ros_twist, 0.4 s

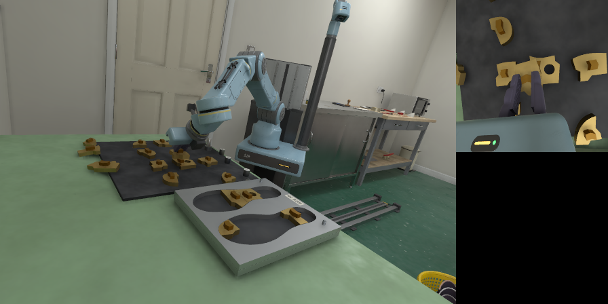R 652 -162 77, -35 -55 -76, -85 53 1, 18. Camera 1356 172 336, -92 -25 -31, -31 94 17

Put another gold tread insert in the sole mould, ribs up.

twist: {linear: {x: 0.154, y: 0.127, z: 0.000}, angular: {x: 0.00, y: -0.01, z: 1.09}}
gripper: {position: 0.000}
